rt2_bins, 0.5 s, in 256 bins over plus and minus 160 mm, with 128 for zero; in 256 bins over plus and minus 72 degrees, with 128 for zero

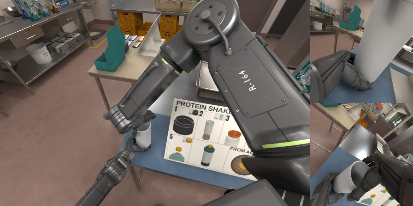R 450 -75 178, 0 0 -100, 71 -71 0, 81, tips 12 -14 101, 18 93 103, 4 93 104, -11 93 100, -24 93 82. L 447 -72 35, 15 -86 -50, -99 -17 0, 65, tips 14 -1 104, 18 -78 106, 4 -79 105, -10 -77 102, -23 -76 91. Base. Camera 128 -25 662, 64 -22 -73, -32 -95 0

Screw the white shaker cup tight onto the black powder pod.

0 130 126 160 128 128 142 0 128 134 130 127 118 130 127 120 129 128 122 130 128 123 132 128 128 128 128 128 128 96 128 128 128 128 128 128 128 128 128 128 128 128 128 128 128 128 128 128
